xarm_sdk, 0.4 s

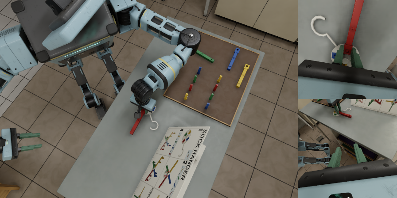R 458 -314 171, 11 81 -58, 99 -13 0, 37. L 477 146 21, 4 -4 -100, -81 -59 -1, 21. Base. Camera 846 37 1058, -36 14 -92, 43 90 -4
right.set_servo_cartesian([458.3, -314.4, 170.8, -179.9, -54.6, 82.2])
right.set_gripper_position(287)
left.set_servo_cartesian([477.2, 145.9, 20.8, -179.7, -3.0, -53.8])
left.set_gripper_position(165)
base.move(0.0, 0.0, 0.0)

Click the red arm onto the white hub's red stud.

right.set_servo_cartesian([458.0, -314.3, 171.2, -180.0, -54.4, 82.3])
left.set_servo_cartesian([477.2, 145.9, 23.6, -179.7, -3.0, -53.8])
left.set_gripper_position(2)
base.move(-0.1, 0.2, 0.0)
